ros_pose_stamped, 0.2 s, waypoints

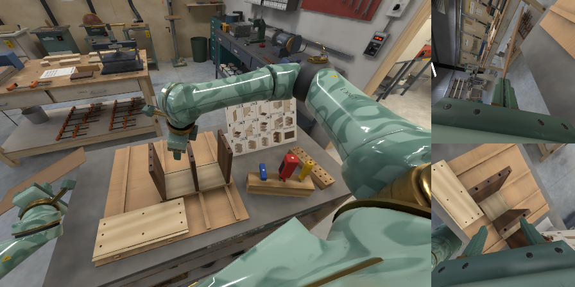R 468 -126 1177, 37 3 -93, 78 -55 29, 70. L 600 292 1083, 93 22 -31, -27 -20 -94, 2. Base. Head -30 45. Camera 93 -41 1554, 61 -35 -71, -50 -87 0
right_pose: {position: {x: 0.4678, y: -0.1262, z: 1.1768}, orientation: {x: 0.863, y: 0.470, z: 0.170, w: 0.078}}
right_gripper: {position: 0.0697}
left_pose: {position: {x: 0.5996, y: 0.2916, z: 1.0827}, orientation: {x: -0.667, y: 0.457, z: -0.395, w: 0.437}}
left_gripper: {position: 0.0022}
base: {forward: 0.0000, left: 0.0000, turn_left: 0.000}
head: {pan: -0.525, tilt: 0.786}

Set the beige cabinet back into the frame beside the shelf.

right_pose: {position: {x: 0.4397, y: -0.0827, z: 1.1983}, orientation: {x: 0.898, y: 0.397, z: 0.188, w: 0.030}}
right_gripper: {position: 0.0447}
left_pose: {position: {x: 0.5887, y: 0.2847, z: 1.1188}, orientation: {x: -0.751, y: 0.397, z: -0.386, w: 0.359}}
left_gripper: {position: 0.0000}
head: {pan: -0.522, tilt: 0.785}
